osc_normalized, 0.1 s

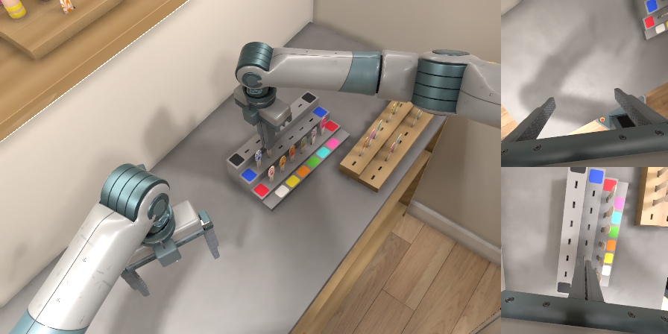R 703 4 114, 2 -6 -100, -96 -29 0, 1. L 471 316 213, 0 0 -100, 0 -100 0, 128. Base. Camera 123 288 952, 53 -21 -82, -47 -88 -8

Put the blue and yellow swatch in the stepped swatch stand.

[0.003, -0.009, -0.022, 0.030, 0.004, -0.001, 1.00, 0.000, -0.002, 0.001, 0.000, 0.000, 0.000, -1.00, 0.000, 0.000, 0.000]
